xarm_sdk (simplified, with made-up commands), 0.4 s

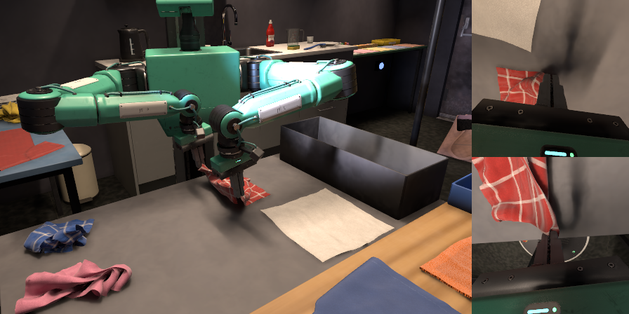R 338 -24 70, -7 15 -99, 35 -92 -17, 2. L 555 52 71, -6 14 -99, 34 -93 -15, 2. Base. Camera 1364 -139 534, -90 20 -40, 23 97 -2
right.set_servo_cartesian([338.2, -23.6, 70.2, -170.3, 0.9, 20.8])
right.set_gripper_position(15)
left.set_servo_cartesian([555.4, 51.9, 71.4, -171.2, 0.2, 20.2])
left.set_gripper_position(14)
base.move(0.0, 0.0, 0.0)

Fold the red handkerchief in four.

right.set_servo_cartesian([352.2, -62.2, 47.1, -167.3, 0.6, 20.8])
right.set_gripper_position(20)
left.set_servo_cartesian([569.4, 13.4, 47.5, -168.4, -0.2, 20.2])
left.set_gripper_position(41)
base.move(0.0, -0.1, 0.0)
